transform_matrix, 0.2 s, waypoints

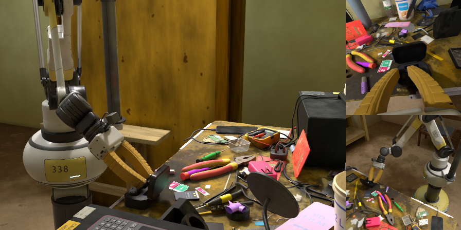R 652 240 879, 40 65 -65, 85 -52 0, 23. Camera 1678 138 1366, -94 16 -29, 17 99 -1
matrix: 0.339 0.852 0.398 0.652 0.550 -0.523 0.651 0.240 0.764 -0.002 -0.646 0.879; gripper: 0.023

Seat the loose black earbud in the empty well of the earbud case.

matrix: 0.346 0.844 0.409 0.651 0.547 -0.536 0.643 0.240 0.762 0.001 -0.647 0.887; gripper: 0.000
